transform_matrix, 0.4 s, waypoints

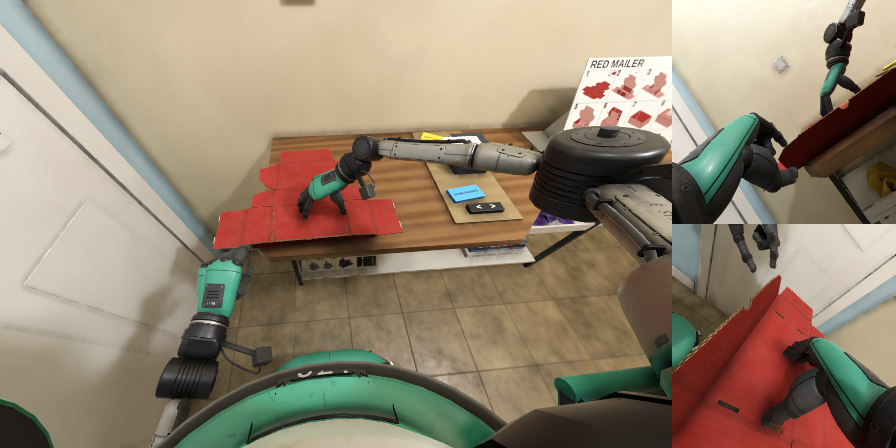R 505 -17 837, 2 0 -100, 1 100 0, 93, tips 15 -7 124, 21 101 125, 4 102 125, -13 102 122, -28 101 104. L 353 160 876, 75 -10 -65, -64 9 -76, 22, tips 15 -21 125, 15 -72 126, 6 -44 75, -10 -40 66, -21 -39 59. Base. Head -6 49. Camera 111 -7 1327, 58 -6 -81, -10 -100 1
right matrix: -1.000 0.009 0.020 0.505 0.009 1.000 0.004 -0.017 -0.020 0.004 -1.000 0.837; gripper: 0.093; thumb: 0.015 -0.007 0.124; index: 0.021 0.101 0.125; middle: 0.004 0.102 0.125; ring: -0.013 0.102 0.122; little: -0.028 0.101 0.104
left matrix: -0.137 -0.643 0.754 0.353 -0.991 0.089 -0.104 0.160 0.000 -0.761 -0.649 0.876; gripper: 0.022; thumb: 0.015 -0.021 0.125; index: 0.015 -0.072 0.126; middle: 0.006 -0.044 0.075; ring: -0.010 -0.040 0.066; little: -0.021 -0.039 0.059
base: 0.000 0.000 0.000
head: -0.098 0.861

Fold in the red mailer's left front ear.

right matrix: -1.000 -0.001 0.002 0.502 -0.001 0.999 -0.042 -0.021 -0.002 -0.042 -0.999 0.826; gripper: 0.079; index: 0.021 0.102 0.125; middle: 0.006 0.091 0.127; little: -0.028 0.102 0.103
left matrix: -0.093 -0.719 0.689 0.353 -0.996 0.066 -0.066 0.161 0.002 -0.692 -0.722 0.864; thumb: 0.015 -0.021 0.124; ring: -0.010 -0.040 0.065
